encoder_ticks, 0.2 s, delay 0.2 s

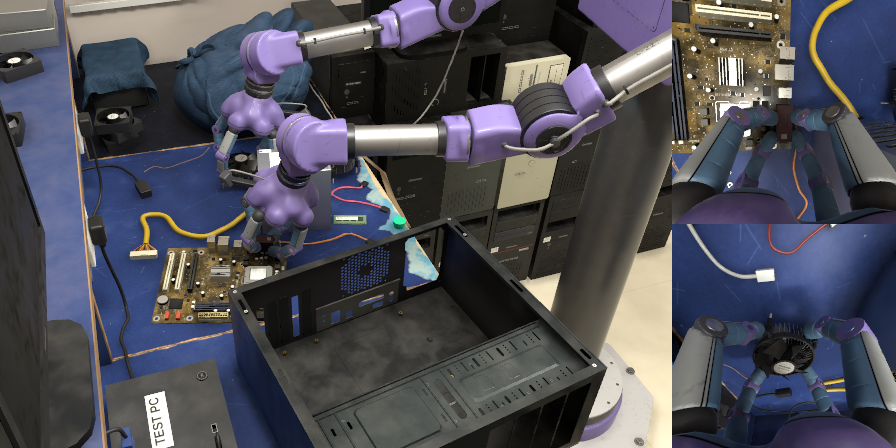R joints 54 -6 31 20 -83 -17, 821 -174 803, 26 2 -97, 67 72 19, 82, tips 0 -50 178, 49 1 178, 0 51 178, -52 0 178. L joints 45 -10 45 159 84 -70, 796 81 798, 30 -21 -93, 58 -74 35, 32, tips 0 26 178, 23 0 178, 1 -26 178, -22 1 178. Camera 845 1130 1681, -14 -76 -63, -98 17 0
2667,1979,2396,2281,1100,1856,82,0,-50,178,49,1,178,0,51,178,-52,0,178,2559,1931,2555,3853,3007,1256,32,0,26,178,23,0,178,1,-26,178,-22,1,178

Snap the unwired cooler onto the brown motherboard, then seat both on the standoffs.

2633,1984,2523,2362,977,1777,67,0,-28,170,18,0,165,0,19,166,-19,0,166,2559,1927,2549,3845,3000,1261,18,0,22,176,19,2,176,-1,-18,174,-18,-1,176
